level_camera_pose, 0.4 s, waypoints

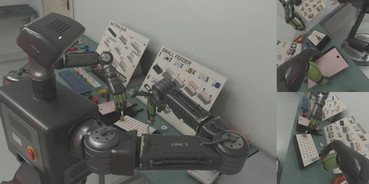R 84 636 890, 0 100 1, -6 -1 100, 9, tips 15 33 124, 24 56 126, 7 59 125, -10 43 56, -22 42 51. L -88 720 1106, -4 100 -4, -56 1 83, 80, tips 15 -1 125, 21 -95 125, 4 -96 126, -12 -96 122, -27 -91 108. Base. Camera 1563, 2 50 87, 100 -5 0
R521659472500600501494499600009t500500500i500500500m500500500r500500500l500500500 L478680527496600496444501583080t500500500i500500500m500500500r500500500l500500500 B500500500

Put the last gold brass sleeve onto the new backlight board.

R518660472500600501494499600000t501510497i499494497m499495498r500499500 L478680527496600496444501583065t500488500i500507501m500504500r500502500
